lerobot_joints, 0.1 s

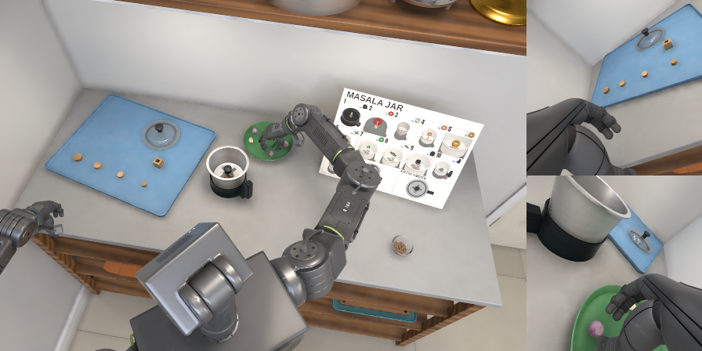R joints 59 64 -61 65 109 -63 -60, 556 -428 43, -1 0 -100, 65 76 -1, 26, tips 12 20 104, 20 59 105, 6 59 106, -8 34 56, -18 33 50. L joints 90 65 -92 109 72 -56 30, 543 253 140, 0 0 -100, -94 33 1, 44, tips 13 -11 105, 20 -68 105, 5 -68 105, -8 -34 55, -18 -33 50. Torso joints 665. Base. Camera -97 34 1082, 46 -31 -83, -49 -87 5
{"right_j1.pos": 58.9, "right_j2.pos": 63.7, "right_j3.pos": -61.5, "right_j4.pos": 65.0, "right_j5.pos": 109.4, "right_j6.pos": -63.3, "right_j7.pos": -60.3, "right_grip.pos": 33, "right_thumb_x.pos": 12.3, "right_thumb_y.pos": 19.8, "right_thumb_z.pos": 104.2, "right_index_x.pos": 19.7, "right_index_y.pos": 58.9, "right_index_z.pos": 105.3, "right_middle_x.pos": 5.6, "right_middle_y.pos": 58.8, "right_middle_z.pos": 105.5, "right_ring_x.pos": -8.5, "right_ring_y.pos": 33.9, "right_ring_z.pos": 55.7, "right_little_x.pos": -18.0, "right_little_y.pos": 32.9, "right_little_z.pos": 50.2, "left_j1.pos": 90.4, "left_j2.pos": 65.5, "left_j3.pos": -91.7, "left_j4.pos": 109.2, "left_j5.pos": 72.2, "left_j6.pos": -55.6, "left_j7.pos": 29.8, "left_grip.pos": 55, "left_thumb_x.pos": 12.7, "left_thumb_y.pos": -10.8, "left_thumb_z.pos": 104.9, "left_index_x.pos": 20.3, "left_index_y.pos": -67.6, "left_index_z.pos": 105.4, "left_middle_x.pos": 5.4, "left_middle_y.pos": -68.1, "left_middle_z.pos": 105.0, "left_ring_x.pos": -8.0, "left_ring_y.pos": -34.2, "left_ring_z.pos": 55.3, "left_little_x.pos": -17.9, "left_little_y.pos": -32.8, "left_little_z.pos": 50.1, "t1.pos": 665.1, "forward.pos": 0.0, "left.pos": 0.0, "turn_left.pos": 0.0}

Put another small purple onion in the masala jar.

{"right_j1.pos": 56.3, "right_j2.pos": 62.3, "right_j3.pos": -61.3, "right_j4.pos": 63.0, "right_j5.pos": 109.9, "right_j6.pos": -61.2, "right_j7.pos": -62.8, "right_grip.pos": 33, "right_thumb_x.pos": 12.3, "right_thumb_y.pos": 19.9, "right_thumb_z.pos": 104.2, "right_index_x.pos": 19.6, "right_index_y.pos": 59.1, "right_index_z.pos": 105.3, "right_middle_x.pos": 5.6, "right_middle_y.pos": 58.9, "right_middle_z.pos": 105.5, "right_ring_x.pos": -8.5, "right_ring_y.pos": 34.0, "right_ring_z.pos": 55.8, "right_little_x.pos": -17.8, "right_little_y.pos": 33.0, "right_little_z.pos": 50.1, "left_j1.pos": 90.4, "left_j2.pos": 65.5, "left_j3.pos": -91.7, "left_j4.pos": 109.2, "left_j5.pos": 72.2, "left_j6.pos": -55.6, "left_j7.pos": 29.8, "left_grip.pos": 55, "left_thumb_x.pos": 12.6, "left_thumb_y.pos": -10.8, "left_thumb_z.pos": 104.9, "left_index_x.pos": 20.2, "left_index_y.pos": -67.4, "left_index_z.pos": 105.3, "left_middle_x.pos": 5.4, "left_middle_y.pos": -68.2, "left_middle_z.pos": 105.0, "left_ring_x.pos": -8.0, "left_ring_y.pos": -34.1, "left_ring_z.pos": 54.6, "left_little_x.pos": -17.3, "left_little_y.pos": -32.7, "left_little_z.pos": 49.6, "t1.pos": 665.2, "forward.pos": 0.0, "left.pos": 0.0, "turn_left.pos": 0.0}
